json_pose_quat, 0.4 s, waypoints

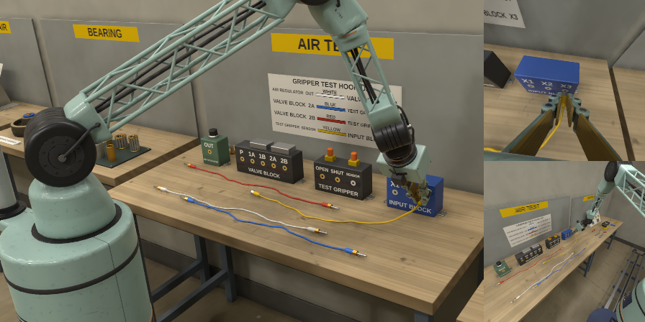R 920 -420 84, 58 0 -81, -1 -100 -1, 12. Base. Camera -595 -1040 909, 70 60 -38, 62 -78 -10
{"arm": {"position": [0.920, -0.420, 0.084], "rotation": [0.001, -0.952, 0.007, -0.307], "gripper": 0.012}, "base": [0.000, 0.000, 0.000]}

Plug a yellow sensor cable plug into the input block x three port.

{"arm": {"position": [0.932, -0.420, 0.083], "rotation": [0.000, -0.951, 0.006, -0.310], "gripper": 0.000}}
